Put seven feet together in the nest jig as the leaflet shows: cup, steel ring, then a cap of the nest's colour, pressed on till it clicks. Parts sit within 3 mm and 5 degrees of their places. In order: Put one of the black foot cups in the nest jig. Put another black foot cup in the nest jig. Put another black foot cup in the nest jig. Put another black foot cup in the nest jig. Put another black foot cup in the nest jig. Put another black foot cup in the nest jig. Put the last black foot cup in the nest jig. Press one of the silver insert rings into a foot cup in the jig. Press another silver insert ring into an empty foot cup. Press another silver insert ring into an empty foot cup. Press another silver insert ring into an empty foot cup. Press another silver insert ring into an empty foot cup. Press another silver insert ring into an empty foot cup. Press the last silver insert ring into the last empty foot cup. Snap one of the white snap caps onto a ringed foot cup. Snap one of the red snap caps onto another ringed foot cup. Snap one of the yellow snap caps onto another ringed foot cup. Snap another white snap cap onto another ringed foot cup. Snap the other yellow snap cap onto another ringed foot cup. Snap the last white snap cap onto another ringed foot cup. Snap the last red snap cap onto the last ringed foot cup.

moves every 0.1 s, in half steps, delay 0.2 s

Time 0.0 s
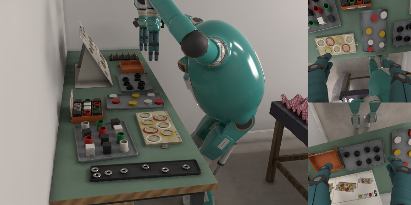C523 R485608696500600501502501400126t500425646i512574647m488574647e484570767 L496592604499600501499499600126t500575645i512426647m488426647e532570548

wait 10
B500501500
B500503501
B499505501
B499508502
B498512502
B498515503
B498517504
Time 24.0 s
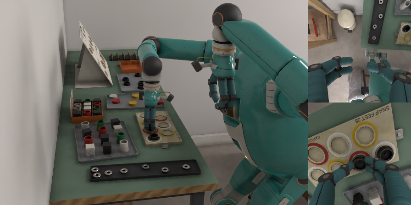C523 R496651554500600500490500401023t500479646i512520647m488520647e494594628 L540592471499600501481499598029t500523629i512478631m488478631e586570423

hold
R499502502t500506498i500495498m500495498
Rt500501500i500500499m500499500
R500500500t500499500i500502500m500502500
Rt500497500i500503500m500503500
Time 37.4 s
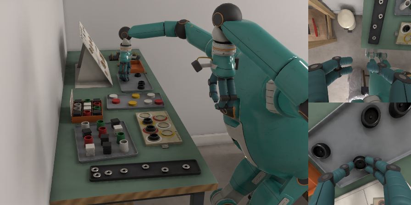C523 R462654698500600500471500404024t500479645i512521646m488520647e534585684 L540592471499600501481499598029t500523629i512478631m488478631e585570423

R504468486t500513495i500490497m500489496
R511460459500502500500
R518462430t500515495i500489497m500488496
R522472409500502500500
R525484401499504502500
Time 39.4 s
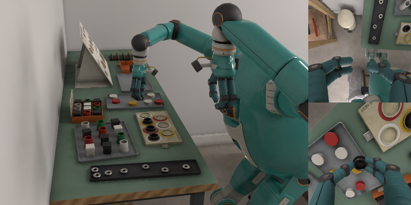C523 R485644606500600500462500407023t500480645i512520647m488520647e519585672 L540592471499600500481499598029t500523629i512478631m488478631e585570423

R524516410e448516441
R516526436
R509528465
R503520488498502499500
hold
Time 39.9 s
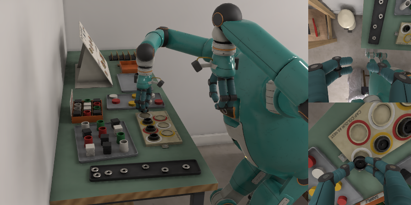C523 R489649587500600501461501408023t500480645i512520647m488520647e507590659 L540592471499600500481499598029t500523629i512478631m488478631e585570423

hold
hold
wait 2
R502502501t500513495i500489496m500489496
R502508501t500512496i500490497m500489497
R502512501m500490497
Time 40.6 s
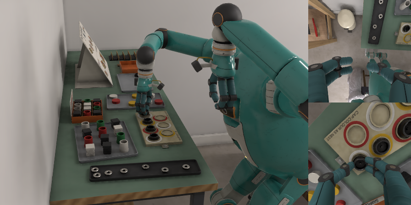C523 R490650586500600500461500408023t500480645i512520646m488520647e507591659 L540592471499600501481499598029t500523629i512478631m488478631e585570423

R500508500t500511496
Ri500491497
hold
hold
R500502500t500505499i500495499m500495499
Rt500500501i500499500m500499500
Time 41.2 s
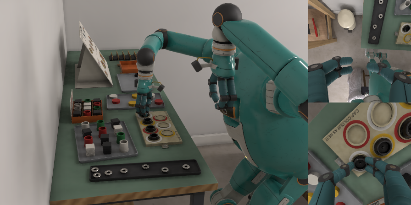C523 R490652586500600500461500408023t500480645i512520646m488520647e507592659 L540592471499600501481499598029t500523629i512478631m488478631e585570423

Rt500499500i500502500m500502500
R500498500t500498499i500503500m500503500
R500496500t500497499i500504500m500505500
R499492502t500493500i500507500m500507500
R500484507t500494500i500505500
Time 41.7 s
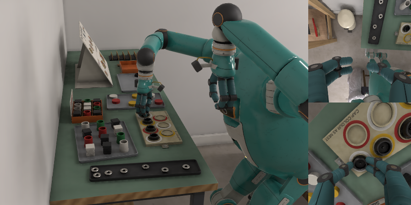C523 R490651586500600500461500408030t500476645i512523647m488523647e507592659 L540592471499600501481499598029t500523629i512478631m488478631e585570423

R499474519
R495470550500502500500
R493472582500504500500
R493482601500506500500
R493490608500506500500
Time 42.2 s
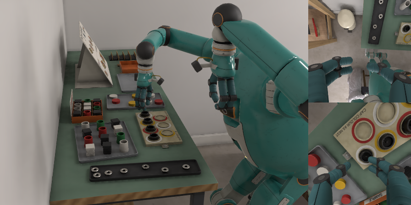C523 R489646594500600500460500408041t500470645i512528647m488529647e510589663 L540592471499600501481499598029t500523629i512478631m488478631e585570423

R491496610502506501500
R489500610502506501500
R490502611500506500500
R490500611500506500500
R490498611500506500500
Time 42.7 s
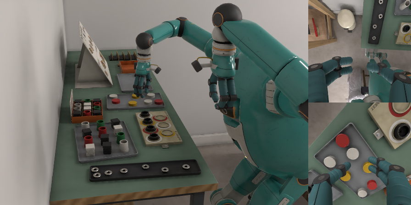C523 R487644626500600500454500411041t500470645i512528647m488529647e535580683 L540592471499600501481499598029t500523629i512478631m488478631e586570423

R491500610502506501500
R491502610502506501500
R491504610
R491512607500504500500
R491520595500506500500
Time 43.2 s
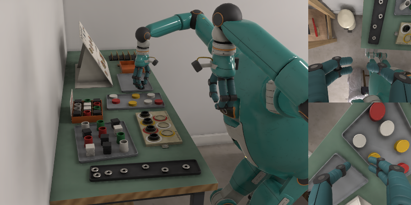C523 R485644655500600500450500413041t500470645i512528647m488529647e551573688 L540592471499600501481499598029t500523629i512478631m488478631e585570423

R494526566502504501500
R497528537
R500520514
hold
hold
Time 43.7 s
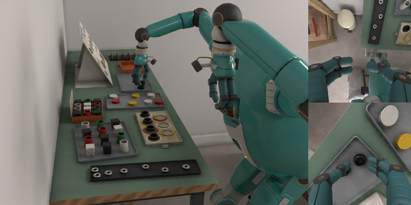C523 R483650671500600500448500415041t500470645i512528647m488529647e553572688 L540592471499600501481499598029t500523629i512478631m488478631e585570423

R500500500
R500504500t500504500i500496500m500495500
R499516497t500512500i500488500m500488500
R501528496t500509500i500492500m500491500
Rt500505499i500496499m500496499
R500504500t500509497i500493498m500493498
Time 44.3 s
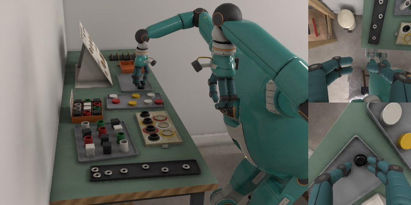C523 R483653670499600500448500415027t500477646i512522647m488522647e553572688 L540592471499600501481499598029t500523629i512478631m488478631e585570423

Rt500515494i500489496m500489496
Rm500488496
Rt500514495i500488496m500488496
hold
R500498500
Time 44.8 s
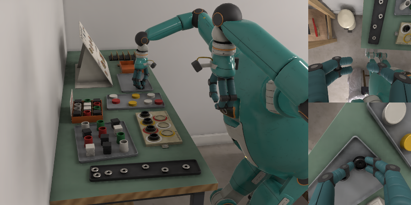C523 R483654670499600500448500415023t500480645i512520646m488520646e552572688 L540592471499600501481499598029t500523629i512478631m488478631e585570423

R500494500
R501482496
R503468488
R510460461500502500500
R517460432500504500500
R522472409
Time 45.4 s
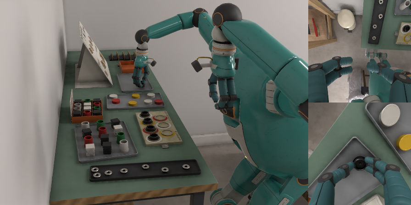C523 R484649668499600500448500415023t500480645i512520646m488520646e554571688 L540592472499600500481499598029t500523629i512478631m488478631e585570423

R524486400498504499500
R524496396
R524498396499504497500
R524500396
R526500397498504499500e443526484
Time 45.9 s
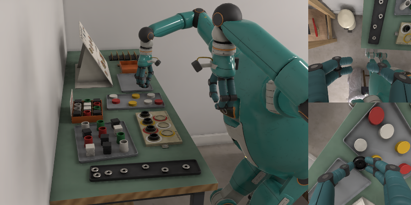C523 R490644643499600500445500416023t500480645i512520646m488520646e548574687 L540592471499600500481499598029t500523629i512478631m488478631e585570423

R526500397e438522478
R525500394500504500500e426524467
R525502394500504500500
R526500397498504499500
R526498397498504499500
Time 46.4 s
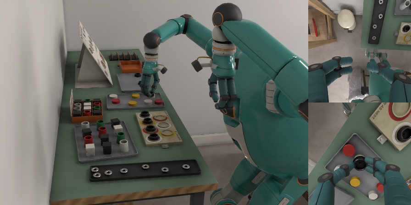C523 R496644615499600501442500418023t500480645i512520646m488520646e529581680 L541592471499600500481499598029t500523629i512478631m488478631e585570423

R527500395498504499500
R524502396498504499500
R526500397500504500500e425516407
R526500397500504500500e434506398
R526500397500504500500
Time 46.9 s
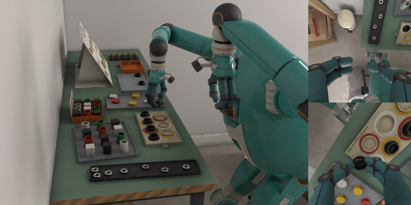C523 R503644588500600500439500421023t500480645i512520646m488520646e507588659 L540592471499600500481499598029t500523629i512478631m488478631e585570423

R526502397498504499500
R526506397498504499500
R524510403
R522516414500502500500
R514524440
